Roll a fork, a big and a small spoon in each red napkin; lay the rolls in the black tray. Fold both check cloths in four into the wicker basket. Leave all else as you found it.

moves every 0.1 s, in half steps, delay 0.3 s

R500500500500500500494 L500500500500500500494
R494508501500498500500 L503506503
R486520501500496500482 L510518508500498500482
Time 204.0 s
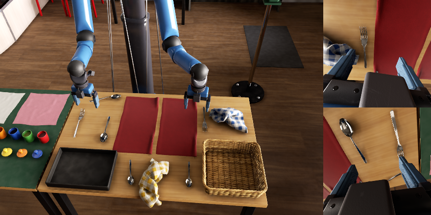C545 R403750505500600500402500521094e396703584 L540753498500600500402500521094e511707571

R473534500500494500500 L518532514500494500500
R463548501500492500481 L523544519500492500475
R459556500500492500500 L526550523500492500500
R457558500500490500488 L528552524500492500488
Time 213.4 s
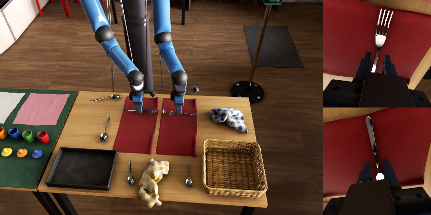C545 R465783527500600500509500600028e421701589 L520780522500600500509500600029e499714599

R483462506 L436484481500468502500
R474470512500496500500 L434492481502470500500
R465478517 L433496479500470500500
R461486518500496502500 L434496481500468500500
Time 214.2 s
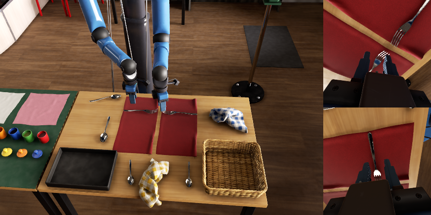C545 R456769532500600500505500600032e413707598 L495768515501600500469500595033e498714595

R459494518502494500500 L434494481499470502500
R459494518502494501500 L436494481499468502500
R460494520500494502500 L436492481500468500500
R460494520500494500500 L434494481500468500500
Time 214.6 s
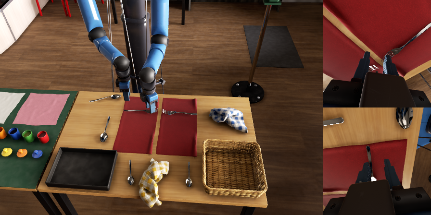C545 R447768536500600500501500600032e407710604 L480767511501600500447500585033e495713590

R459494518500494500500 L434494481500468500500
R459494518500494500500 L436494481500468502503
R460494520500494500500 L436494481500470502500
R462494520500494500503 L434494481500470500500
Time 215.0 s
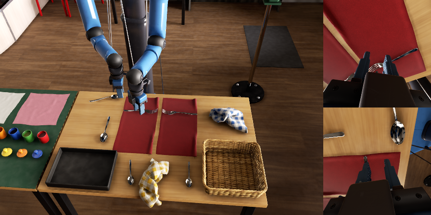C545 R438766541500600500496500600032e402712611 L465766507501600500428500569033e491712584

R461494518500494502500 L434492481498468500500
R459494518500494502500 L435492479498468500500
R460494520500494500500 L436494481500470502500
R460494520500494500500 L436494481500470502500
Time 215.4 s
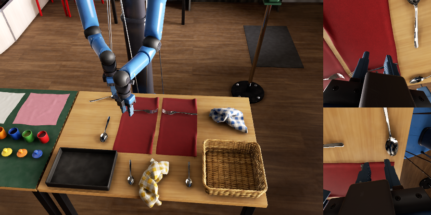C545 R430765545501600500491500600032e397714617 L450765503501600500413500550036e485709576

R459494518500494500500 L434494481500468500500
R461494518500494500500 L436494481500468500500
R465496519 L444494483498474500500
R471496515500496502500 L454494486498478500500
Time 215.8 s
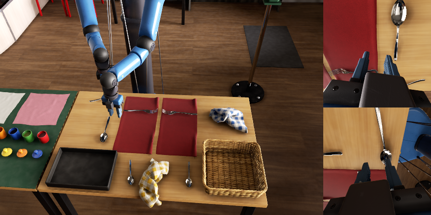C545 R419763550500600500486500599035e393714625 L434764498500600500403500524036e475703567

R480496511500496502500 L465496490500484502500
R487498505 L478496493500490502500
L491498496500494500500
R498498500
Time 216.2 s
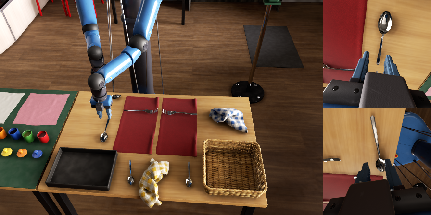C545 R413762553500600500483500598035e392714630 L423763495500600500400500507036e468697561

hold
L500500502
hold
hold
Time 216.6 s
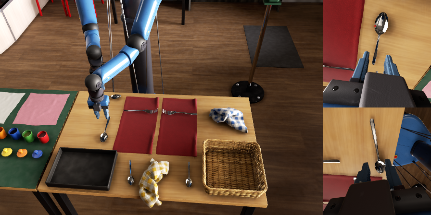C545 R412762554500600500483500598035e392714630 L422762495500600500400500504036e467697560

R500504500 L500504500
R500516500e500514500 L500514500e500516500
R500530502e500532500 L500528500e500534502
R500542502e500542500 L500542500e500542502
R500550500e500542502 L500552500e500542500
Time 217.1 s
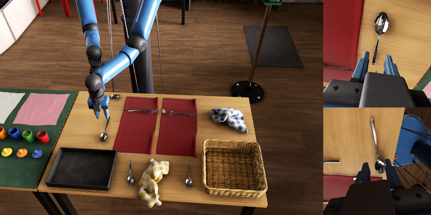C545 R412763554500600500483500598035e392714630 L421763495500600500400500504036e467697560

R500550500e500542500 L500550500e500542500
R500544500e500542500 L500542500e500542500
R500538500e500542500 L500538500e500542500
R500538500e500540500 L500538500e500542502
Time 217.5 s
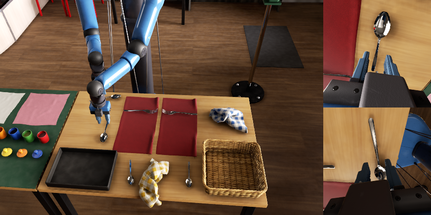C545 R412775554500600500483500598035e392725631 L422775495500600500400500504036e467707560

R500540500e500540500 L500540500e500542502
R500536500e500540500 L500536500e502542501
R500524500e500536498 L500524500e502538501
hold
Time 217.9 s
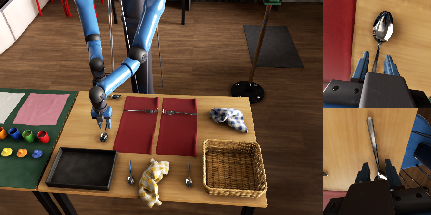C545 R412783554500600500483500598035e392732631 L422783495500600500400500504036e467714560

hold
hold
hold
hold
